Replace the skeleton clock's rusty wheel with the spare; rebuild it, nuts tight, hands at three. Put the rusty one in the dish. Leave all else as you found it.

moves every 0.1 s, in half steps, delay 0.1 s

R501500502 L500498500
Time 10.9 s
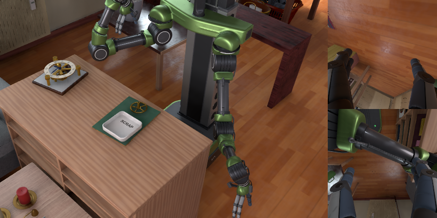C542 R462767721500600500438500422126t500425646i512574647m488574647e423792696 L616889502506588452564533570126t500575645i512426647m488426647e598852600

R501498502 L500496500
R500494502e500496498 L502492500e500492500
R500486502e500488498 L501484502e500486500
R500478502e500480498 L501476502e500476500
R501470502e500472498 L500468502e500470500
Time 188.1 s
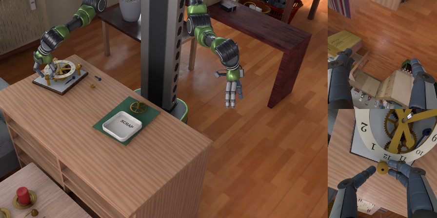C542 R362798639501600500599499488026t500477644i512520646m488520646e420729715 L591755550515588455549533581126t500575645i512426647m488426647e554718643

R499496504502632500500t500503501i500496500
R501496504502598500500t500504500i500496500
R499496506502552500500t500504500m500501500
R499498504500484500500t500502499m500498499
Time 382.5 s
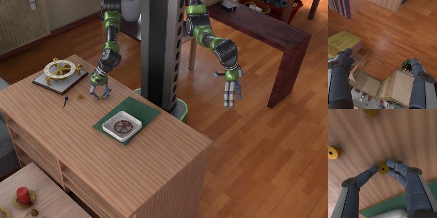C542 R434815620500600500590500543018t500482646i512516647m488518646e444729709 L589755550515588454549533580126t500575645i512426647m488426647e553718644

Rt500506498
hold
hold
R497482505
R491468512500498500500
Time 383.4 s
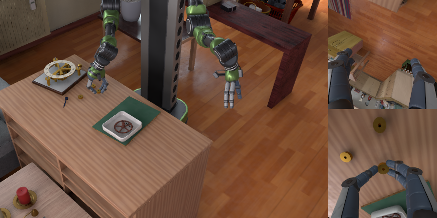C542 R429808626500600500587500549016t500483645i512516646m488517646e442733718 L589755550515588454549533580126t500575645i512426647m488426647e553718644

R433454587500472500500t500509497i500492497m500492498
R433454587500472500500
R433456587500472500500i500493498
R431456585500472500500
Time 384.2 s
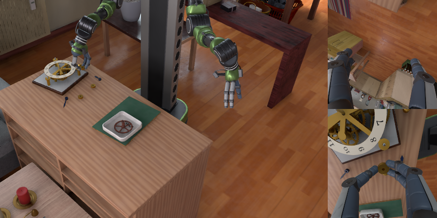C542 R404793656501600500565500576016t500483645i512516646m488517646e440741751 L589755550515588454549533580126t500575645i512426647m488426647e553718643

R465498543500486500500
R480512526500492500500
R491512512
hold
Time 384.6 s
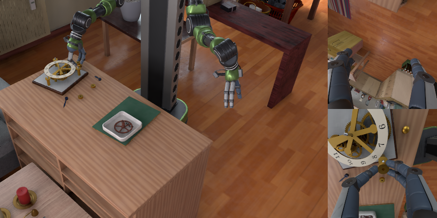C542 R398792663501600500558500581016t500483645i512516646m488517646e442741757 L589755550515588454549533580126t500575645i512426647m488426647e553718643

R499502504
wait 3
R500504502
R500508502
R500512502
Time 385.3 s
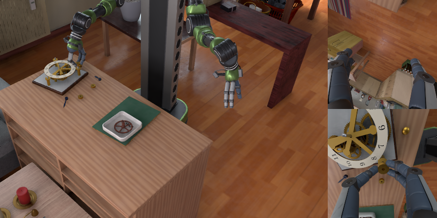C542 R398793663501600500558500581016t500483645i512516646m488517646e442741757 L589755550515588454549533580126t500575645i512426647m488426647e553718643

R499512504
R499512504
R499512504
R498512501
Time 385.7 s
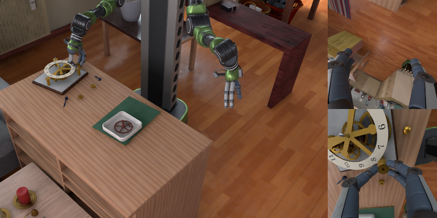C542 R398796663501600500558500581016t500483645i512516646m488517646e442741758 L589755550515588454549533580126t500575645i512426647m488426647e553718643

R498510501
R500506502
hold
hold
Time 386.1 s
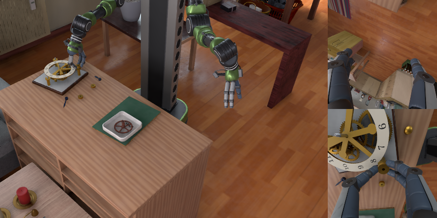C542 R398797663501600500558500581016t500483645i512516646m488517646e442741757 L589755550515588454549533580126t500575645i512426647m488426647e553718643

R499502504500542500500t500510497i500491497m500491497
R499502504500584500500t500515494i500487495m500488495
R499502504500616500500m500488495
R499502504500628502500t500516493
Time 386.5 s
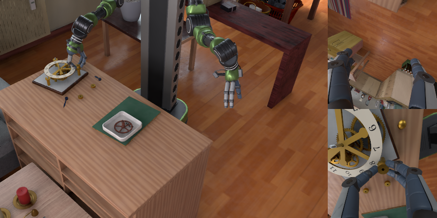C542 R398797663501600500580499560015t500483645i512515646m488516646e441741756 L589755550515588454549533580126t500575645i512426647m488426647e553718643

R499502504500634502500
R499500504501636502500
R499500504502636500500
R499500504502632500500t500513495i500490497m500490497
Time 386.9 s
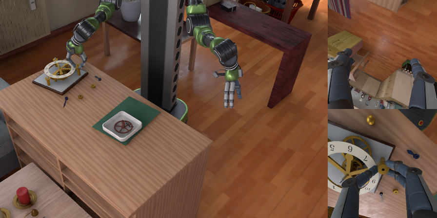C542 R398798664501600499599499483014t500484645i512515646m488516646e439740747 L589755550515588454549533580126t500575645i512426647m488426647e553718643

R499498504502596500500t500506498i500496499m500496499
R499498504502548500500t500499500i500501500m500501500
R499498504502480500500t500498500i500502500m500502500
R500498502500422500500t500497500i500503500m500503500
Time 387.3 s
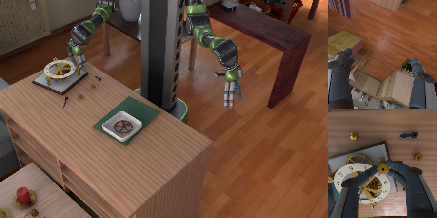C542 R398797664500600499578499437016t500483645i512516646m488517646e436739737 L589755550515588454549533580126t500575645i512426647m488426647e553718644

R500498502500384500500t500496500i500503500m500504500
R500498502500370500500t500494500i500506500m500506500
R500498502498366500500
R498498500498366501500t500502500i500498500m500499500
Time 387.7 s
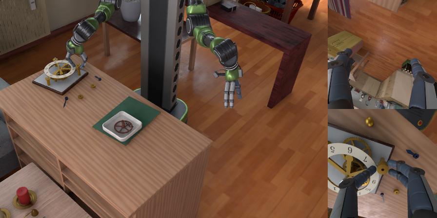C542 R398797664501600501600499501027t500477645i512521646m488522646e438740746 L589755550515588454549533580126t500575645i512426647m488426647e553718644

R498498500498370501500m500496500
R498498500498376501500
R498498500496406501500t500504500i500496500m500496500
R498498501496448501500t500504500m500497500
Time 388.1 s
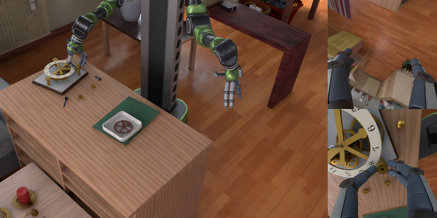C542 R398797664501600501575499566023t500479645i512519646m488520646e441741756 L589755550515588454549533580126t500575645i512426647m488426647e553718643

R497498503498508500500t500502500m500499500
R499500504500562500500t500506498i500494498m500496499
R499500504500602500500t500510496i500491497m500493498
R499500504500624500500t500511495m500493497
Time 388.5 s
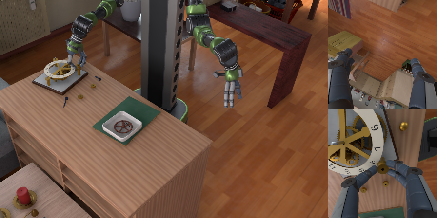C542 R398797664501600500575499566017t500482645i512516646m488517646e442741757 L589755550515588454549533580126t500575645i512426647m488426647e553718643

R497498503500632500500t500512495i500492497m500493497
R499498504500634502500t500513494i500491496m500492497
R499498504501634502500t500513494i500490496m500491497
R499498504501634502500t500514495i500489496m500490497
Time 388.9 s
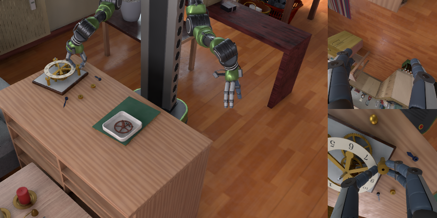C542 R398798664501600499600499501015t500483644i512515646m488516645e439741748 L589755550515588454549533580126t500575645i512426647m488426647e553718643

R499496504502612500500t500508497i500494498m500494498
R499496504502568500500t500501500i500499500m500499500
R499498504500506500500t500498500i500501500m500501500
R500498502500442500500t500497500i500502500m500503500
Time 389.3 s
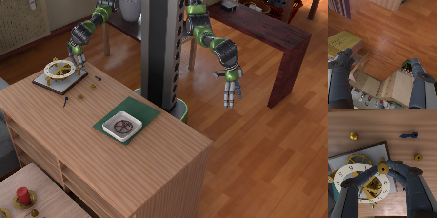C542 R398797664500600500577500437017t500482644i512516646m488517646e436739737 L589755549515588454549533580126t500575645i512426647m488426647e553718644

R498498501500396500500t500496500i500503500m500504500
R500500502500372500500i500503500
R500500502500366500500
R500500500500364500500t500498500i500504500m500502500
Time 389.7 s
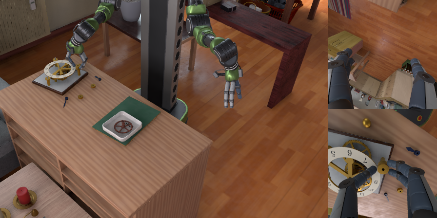C542 R398797664501600500600499492024t500478644i512519646m488521646e438740744 L589755550515588454549533580126t500575645i512426647m488426647e553718644

R498498500498368500500t500502501i500496500m500497501
R498498500498372500500i500496500
R498498500496388501500t500503501
R498498501496430501500t500500499i500501500m500499500
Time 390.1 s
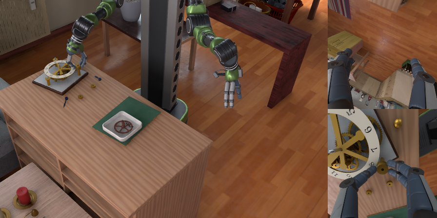C542 R398797664501600502574498567022t500479645i512518646m488519647e441741755 L589755550515588454549533580126t500575645i512426647m488426647e553718643

Rt500507498i500495499m500495498
Rt500512496i500490497m500490497
R500500502t500515495i500487496m500488496
Rt500509497i500492497m500491497
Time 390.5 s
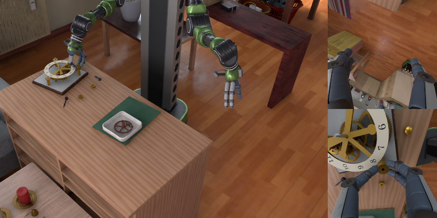C542 R398797663500600500558500581016t500483644i512516646m488517646e442741757 L589755550515588454549533580126t500575645i512426647m488426647e553718643

Rt500509497
hold
R499500504500512500500
R499500504500550500500
R499500504500588500500
R499500504500616500500t500511496i500492497m500491497
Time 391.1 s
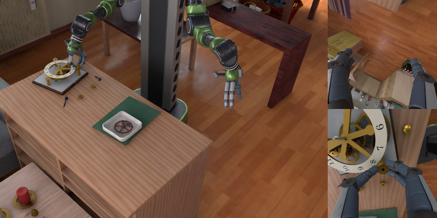C542 R398797663501600500566499575015t500483644i512515646m488516646e442741757 L589755550515588454549533580126t500575645i512426647m488426647e553718643

R499498504500628502500t500512495i500491497m500490497
R499498504500634502500t500514494i500489496m500489496
R499498504500634502500t500515494m500488496
R499498504500634500500
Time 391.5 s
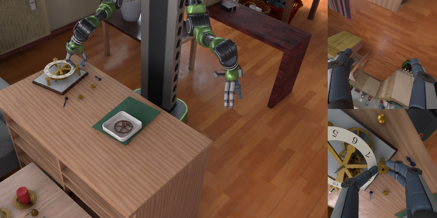C542 R398797664501600500600499510015t500483644i512515646m488516646e439741749 L589755550515588454549533580126t500575645i512426647m488426647e553718643

R499498504502626500500t500511496i500492497m500491497
R499498504502586500500t500504499i500497499m500497499
R499498504502534500500t500499500i500501500m500501500
R500500502500466500500t500498500i500502500m500502500
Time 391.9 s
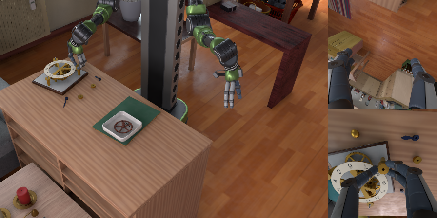C542 R398797664500600499583499444015t500483644i512515646m488516646e436739737 L589755550515588454549533580126t500575645i512426647m488426647e553718644

R498500501500412500500t500497500i500503500m500503500
R498500501500378500500t500496500i500504500m500504500
R500498502500368500500t500494500i500506500m500506500
R500498500500366500500t500496501
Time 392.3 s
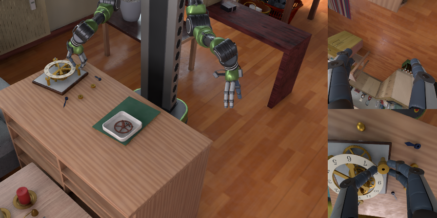C542 R398798664501600500597499474022t500480644i512519646m488520646e438740743 L589755550515588454549533580126t500575645i512426647m488426647e553718644

R500498500498366500500t500503501i500496500m500496500
R498498500498370500500t500503501i500496501m500496500
R498498500496376501500t500504500m500495500
R498498500496412501500t500501500i500501500m500499500
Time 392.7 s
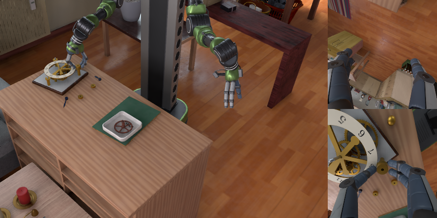C542 R398798664501600502584498554024t500479645i512519646m488520646e441741754 L589755550515588454549533580126t500575645i512426647m488426647e553718643

R498498501498458501500t500506498i500496498m500496499
R499498504500520500500t500512496i500491497m500492498
R499500504500572500500t500517493i500487495m500487495
R499500504500608500500t500513495i500491497m500490496
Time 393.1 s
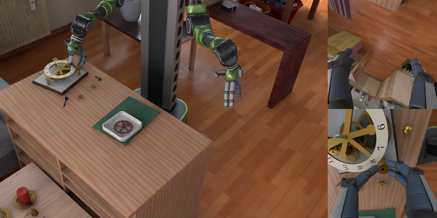C542 R398797663501600501562499578017t500482645i512516646m488517646e442741757 L589755550515588454549533580126t500575645i512426647m488426647e553718643

R499498504500626502500t500514495
R499498506500634502500t500515494i500491497m500490497
R499498504500636502500
R499498504500636502500
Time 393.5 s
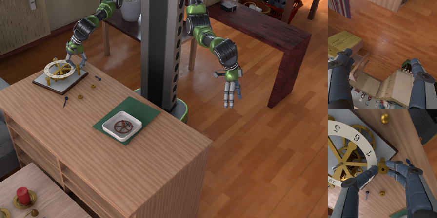C542 R398798664501600500598499519015t500483644i512515645m488516646e440741750 L589755550515588454549533580126t500575645i512426647m488426647e553718643

R499498504501634502500
R499498504502604500500t500507498i500495499m500495499
R499498504502558500500t500499500i500499500m500500499
R500498502502492500500t500498500i500501500m500501500
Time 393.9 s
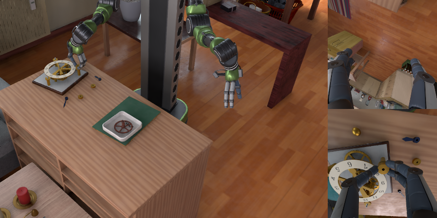C542 R398798664500600499586499449015t500484644i512515645m488516646e436739738 L589755550515588454549533580126t500575645i512426647m488426647e553718644

R498500501500430500500t500497500i500503500m500503500
R498500501500388500500t500497500i500504500m500504500
R500500502500372500500t500497500
R500498502500366500500m500503500
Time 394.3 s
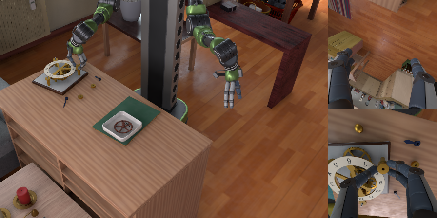C542 R398798664501600500594499467022t500480645i512519646m488519646e437740742 L589755550515588454549533580126t500575645i512426647m488426647e553718644

R500498502500366500500t500499501i500501501m500501501
R500498500498368500500t500503501i500497501m500496501
R500498500498374500500
R498498500496398501500t500502500i500496500m500495500
